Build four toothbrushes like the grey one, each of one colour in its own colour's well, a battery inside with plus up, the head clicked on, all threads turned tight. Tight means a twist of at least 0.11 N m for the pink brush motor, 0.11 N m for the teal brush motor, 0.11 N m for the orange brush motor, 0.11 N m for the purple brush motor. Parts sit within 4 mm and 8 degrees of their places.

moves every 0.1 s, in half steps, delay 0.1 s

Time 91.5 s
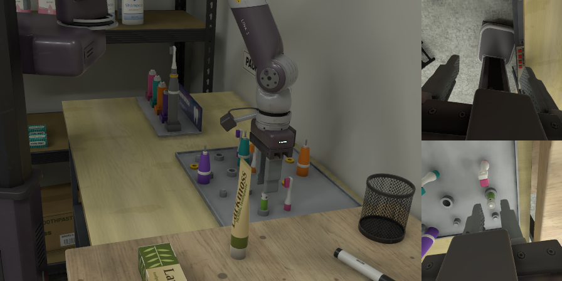C522 R536615474500600500534500406027e500501493 L368552599500600500600500497094e351445554

R497518501
hold
hold
R497498501500500500473
hold
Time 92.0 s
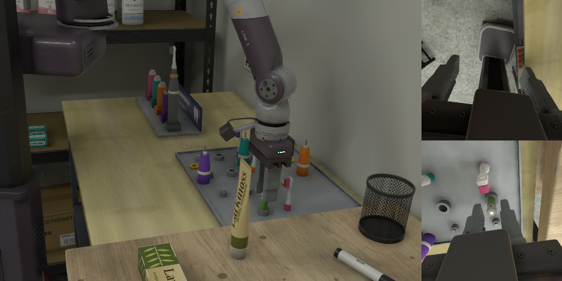C522 R536619474500600500534500406027e501505493 L368552599500600500600500497094e351445554

R499498502
hold
R499494502
R497476501
R497452501
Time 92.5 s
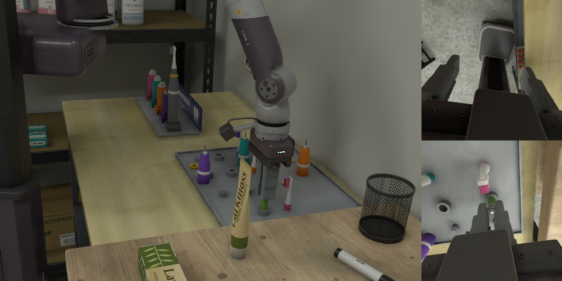C522 R536619474500600500534500406012e501505493 L368552599500600500600500497094e351445554

R499424502
R497404505
R487400525
R475410551
R465432575
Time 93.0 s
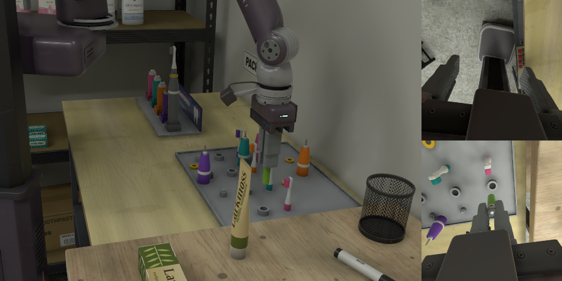C522 R535599476500600499534499406012e496488496 L368552598500600500600500497094e351445554

R456450593
R451460599
R451462599
R451462599
R449462600503502502500
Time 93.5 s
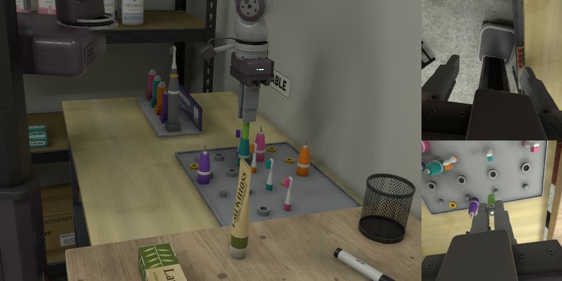C522 R524585499501600499534499406012e487471511 L368552599500600500600500497094e352445554

R449462600
R450462601
R450462601
R450462598
R450462598
